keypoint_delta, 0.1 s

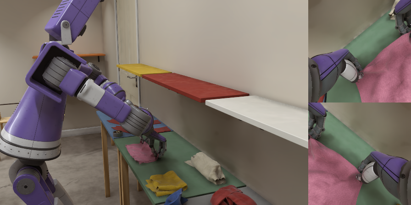R 0 579 1411, -6 100 -2, 91 6 42, 0, tips 15 42 123, 21 56 125, 4 56 125, -13 52 122. L -64 579 1600, -6 100 -2, -97 -6 -23, 0, tips 15 -40 122, 20 -56 124, 4 -56 124, -13 -53 122. Base. Camera 605, 0 22 98, 100 2 0

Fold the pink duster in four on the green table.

R512502504507500503507499502t501506498i500495498m500499500r500501500 L512503504512501503503499501t500497499i500503499m500500500r500500500 B500500500
